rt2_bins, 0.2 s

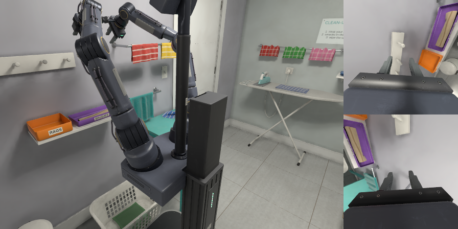R 576 -70 751, 82 0 -58, 58 1 82, 44. L 575 122 752, 82 0 -57, -57 0 -82, 47. Base. Camera -502 617 796, 60 -69 -40, -76 -65 1

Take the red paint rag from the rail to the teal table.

0 129 130 128 128 128 128 153 129 129 127 128 128 128 147 117 115 128
